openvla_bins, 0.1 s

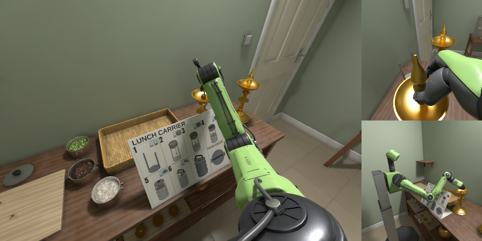R 129 -167 735, -29 26 92, 87 -33 36, 15, tips 15 26 124, 15 67 125, 7 45 62, -10 44 56. Base. Head -33 40. Camera 641, 0 -77 -64

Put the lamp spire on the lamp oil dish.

128 129 129 128 128 126 0 128 128 128 128 128 128 128 128 128 128 128 128 128 128 128 128 128
